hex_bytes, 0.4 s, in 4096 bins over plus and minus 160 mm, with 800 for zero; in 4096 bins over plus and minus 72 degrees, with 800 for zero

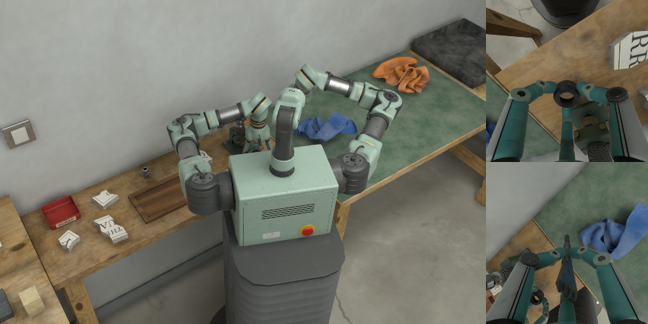R 198 1301 1600, -11 89 45, 76 37 -53, 7, tips 0 -11 146, 10 6 146, -10 6 146. L 57 1418 1454, 0 100 -1, -81 0 -58, 35, tips 0 25 145, 22 -13 146, -23 -13 146. Base. Camera 1478, 0 71 71, 100 0 0

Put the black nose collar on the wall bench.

800800800800800800FFF8008008008008008008008008008017F99768047FB80ADBD800800800800800800800800800800800800
